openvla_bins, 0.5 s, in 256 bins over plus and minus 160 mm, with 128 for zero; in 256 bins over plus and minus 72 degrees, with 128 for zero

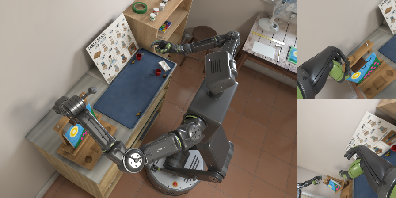R 50 -313 1378, -66 42 -62, -72 -59 36, 51, tips 15 14 124, 23 79 125, 6 79 125, -10 40 66, -21 39 60. L -349 58 1005, -6 52 85, 76 58 -29, 7, tips 17 -31 107, 18 -62 108, 6 -44 68, -10 -41 60, -22 -41 55. Base. Camera 1276, 10 -53 -84

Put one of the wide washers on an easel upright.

128 128 128 128 128 128 134 128 128 128 128 128 128 128 128 128 128 128 128 128 128 128 80 163 107 128 114 110 0 128 126 128 128 130 127 128 127 126 128 127 127 128 128 126 128 128 128
